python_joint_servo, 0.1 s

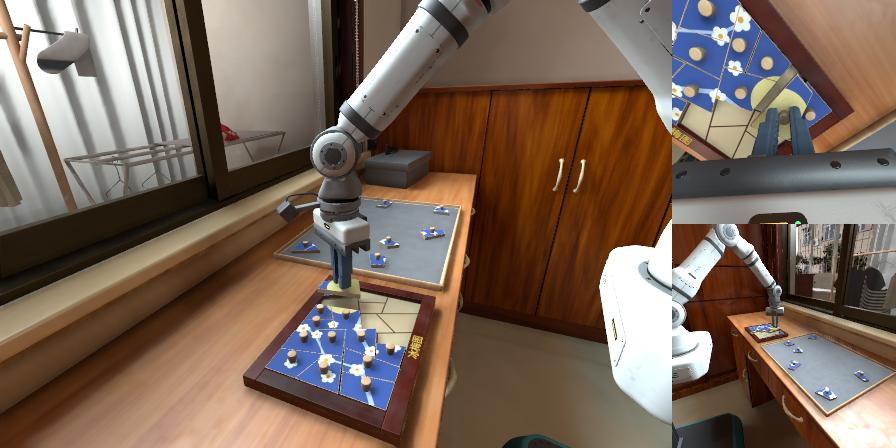R joints -24 38 100 0 42 -38, 561 224 67, -1 -1 -100, 89 -46 0, 11. Torso joints 485. Camera 289 633 369, 53 -76 -37, -83 -56 -3
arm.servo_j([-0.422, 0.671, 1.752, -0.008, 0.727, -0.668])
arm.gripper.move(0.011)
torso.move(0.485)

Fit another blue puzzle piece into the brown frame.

arm.servo_j([-0.428, 0.694, 1.756, 0.002, 0.696, -0.688])
arm.gripper.move(0.000)
